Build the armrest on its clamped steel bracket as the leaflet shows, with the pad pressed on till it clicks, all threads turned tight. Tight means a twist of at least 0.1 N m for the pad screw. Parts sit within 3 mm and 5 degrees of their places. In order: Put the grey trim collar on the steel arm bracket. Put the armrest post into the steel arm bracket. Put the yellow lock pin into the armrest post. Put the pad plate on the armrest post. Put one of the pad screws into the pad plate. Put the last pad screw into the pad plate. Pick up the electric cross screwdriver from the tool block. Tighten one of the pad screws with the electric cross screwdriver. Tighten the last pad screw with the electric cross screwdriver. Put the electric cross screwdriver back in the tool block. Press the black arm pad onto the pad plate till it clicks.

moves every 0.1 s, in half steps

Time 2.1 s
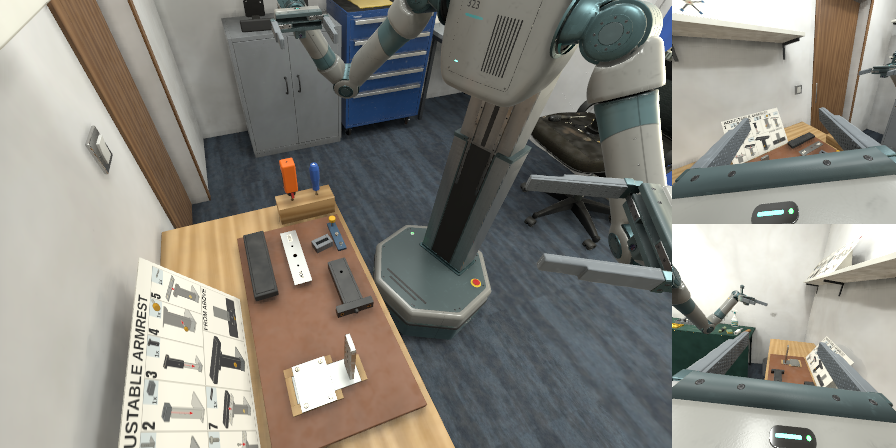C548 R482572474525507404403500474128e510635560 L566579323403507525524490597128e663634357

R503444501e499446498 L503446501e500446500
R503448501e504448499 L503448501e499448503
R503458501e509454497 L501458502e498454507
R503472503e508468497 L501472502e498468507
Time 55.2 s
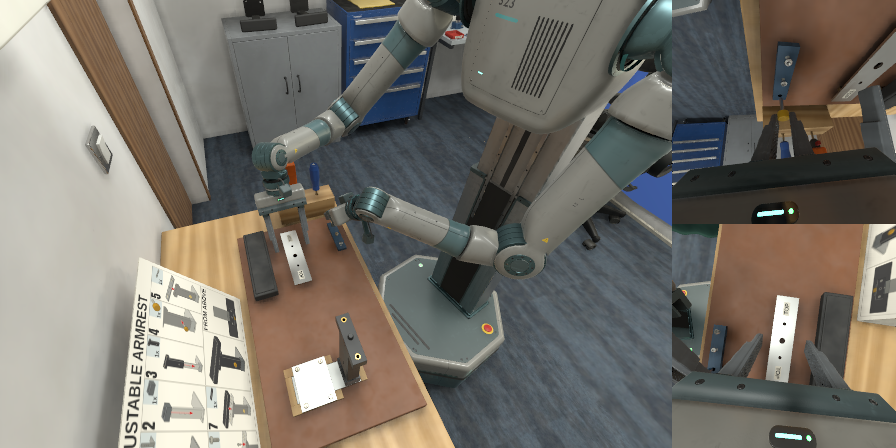C548 R466683394513595470405503468078e506630483 L493683426461571558416498446020e600643358

R510550486 L512454470478516516500
R508550486 L516464456472522521500
R507544489 L520472444468524524500e505492445
R505530492 L526480433467524525500
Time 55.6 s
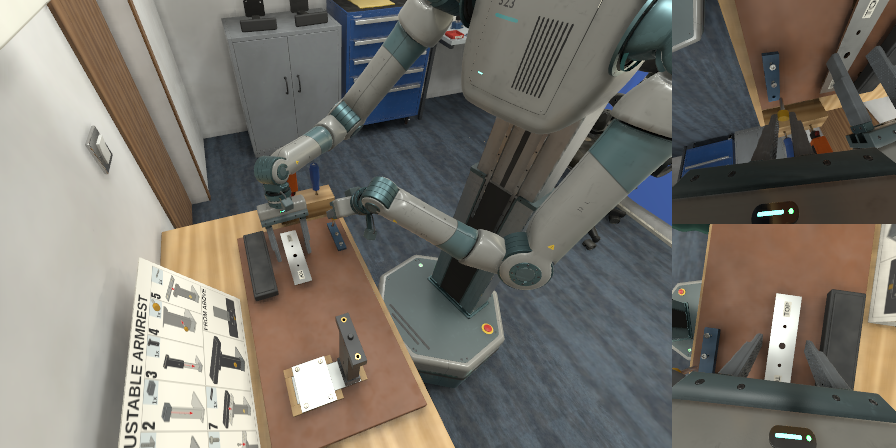C548 R467692391514595472405504468078e507631480 L496676419458575551412479458020e599642350

R505518496 L529484423467524525500
R504508499 L534488413467524525500
R504504499500502500460 L538490405467524525500
R504500499500500500460 L539492396467524525500
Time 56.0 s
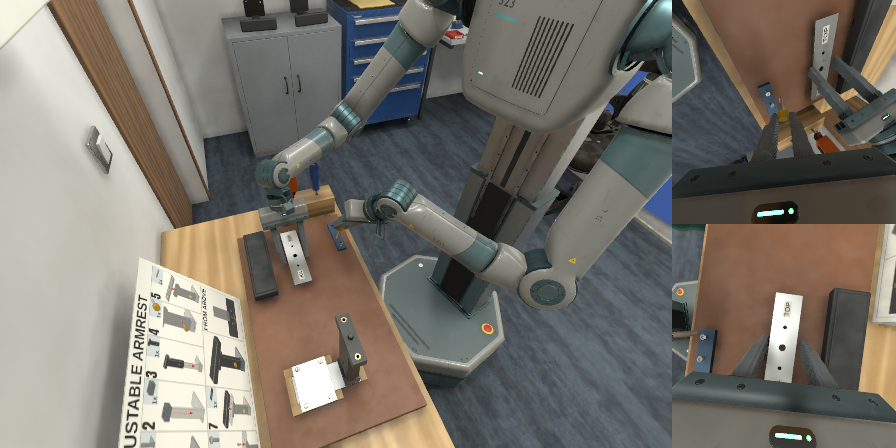C548 R467694391513595472405504469049e507631479 L501674404453578542412460476020e604641338

R504498499500500500460 L540494389467524525500
R502498499500500500490 L540496383467524525500
R502498499500500500490 L543498380467526525500
R502498499500500500490 L544500375465526526500e568460401
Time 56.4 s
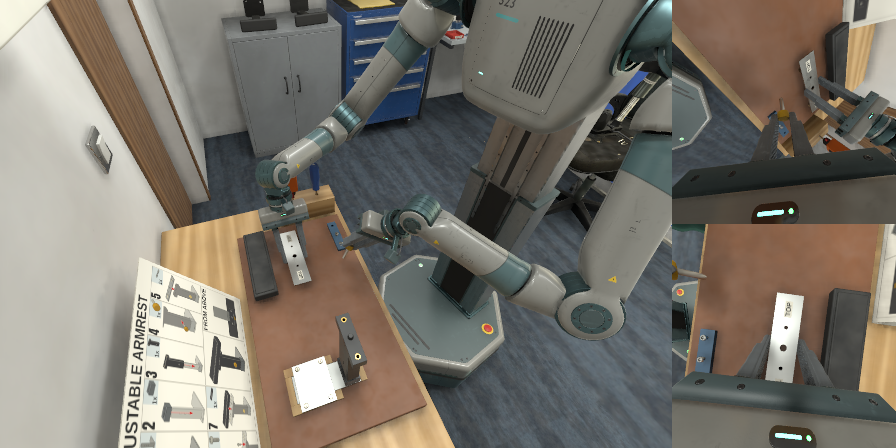C548 R467694391514595472405504469049e507631479 L506674388448578534416446495020e613636321

L544502375465524526500
L543504373467524525500
L541504374467524525500
L539506375467524525500
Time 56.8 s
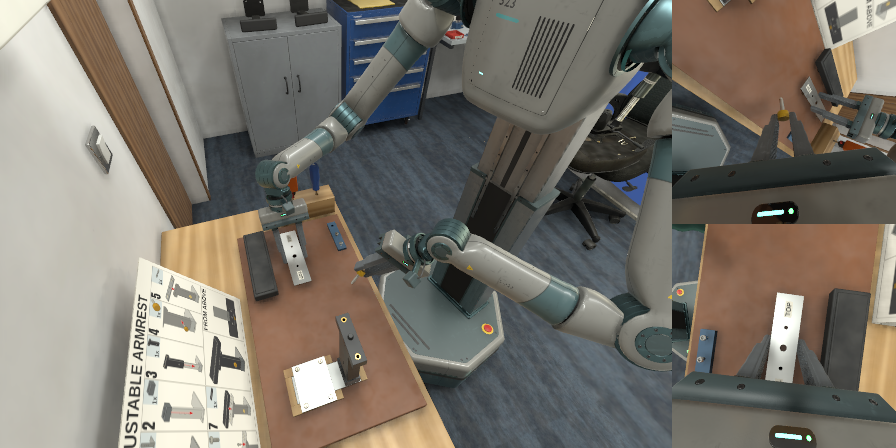C548 R467694391514595472405504469049e507631479 L513675367441576527425436518020e626628305

L538506377465524526500
L535508381465524526500
L532508384465524526500
L528508390467524525500
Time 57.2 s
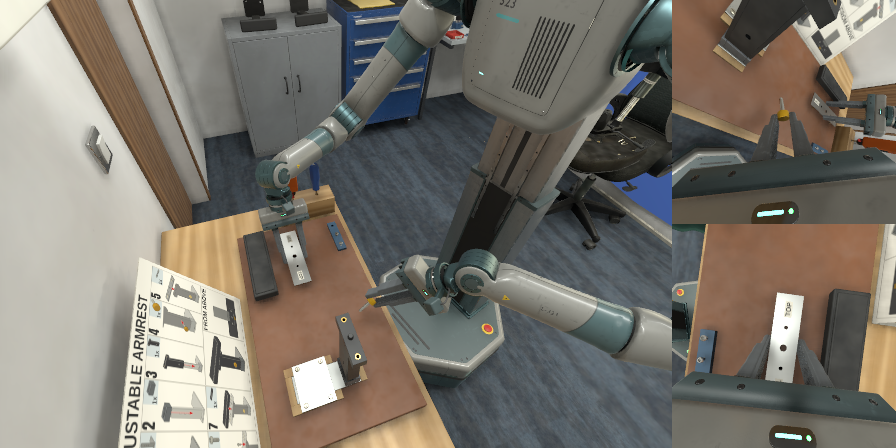C548 R467694391514595472405504469049e507631479 L519676344433571520441432543020e638618293

L523508396467524525500
L521508405467524525500
L514508412467524525500
L507510421467524525500
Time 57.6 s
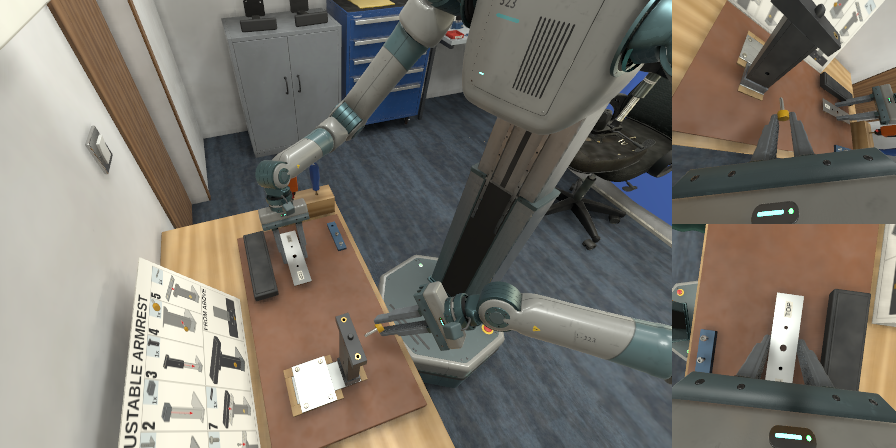C548 R467694391514595472405504469049e507631479 L522678329426565517458435563020e647609286

L500510430468522524500
L491510440472518521500
L487510452478514516500
L485508469
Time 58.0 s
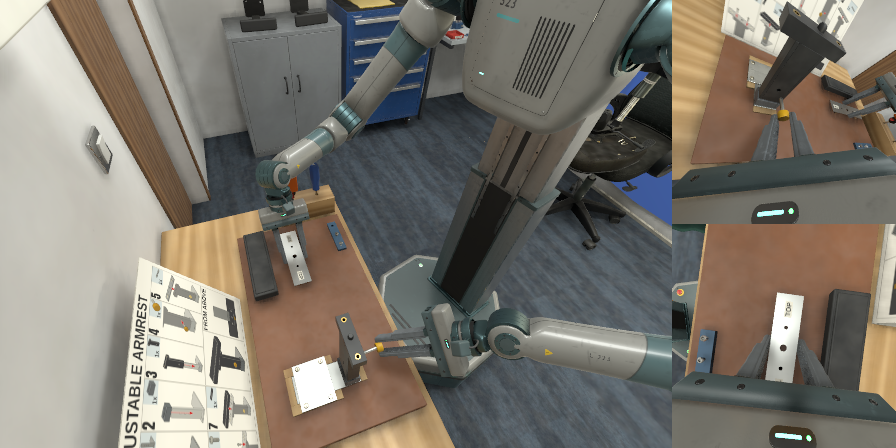C548 R467694391514595472405504469049e507632479 L521680319420558516473441576020e649606284

L487504483493504505500
hold
hold
L500498500
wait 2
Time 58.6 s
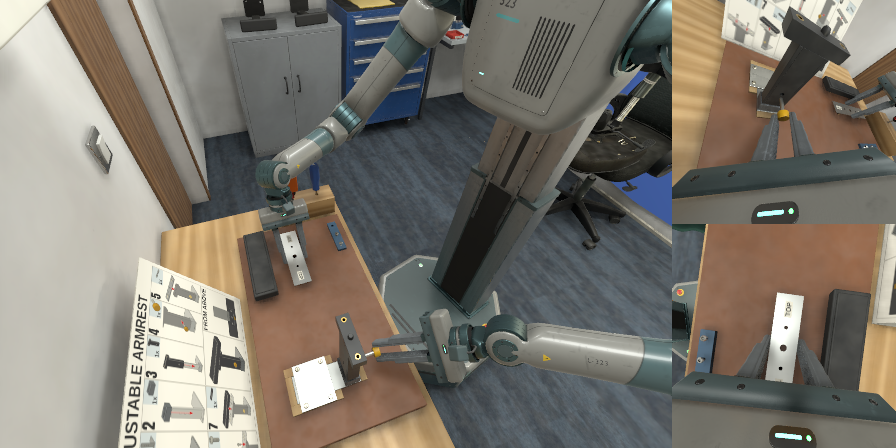C548 R467694391514595472405504469049e507631479 L520681317420558516474443578020e648606284

hold
hold
R503496503 L499498504
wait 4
L501498502
L498498501500502500500
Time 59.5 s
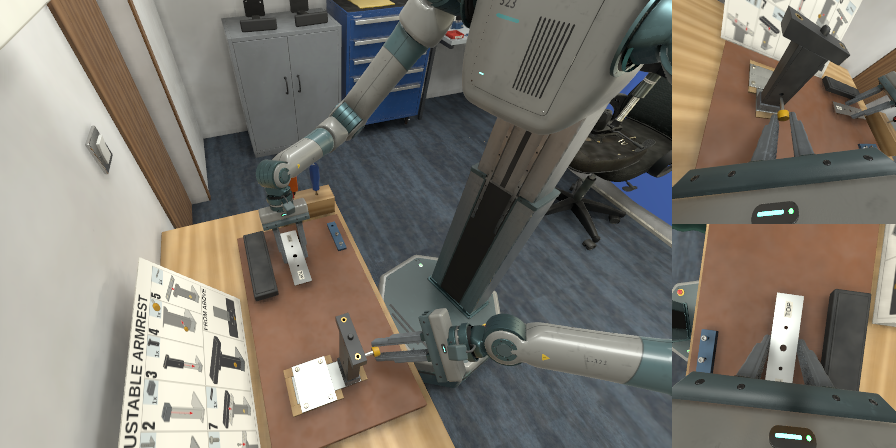C548 R467694391514595472405504469049e508632479 L519681317420558516474443578020e647606284

L494498502
L491496499500504500500
R501498502 L489496500
L489496498
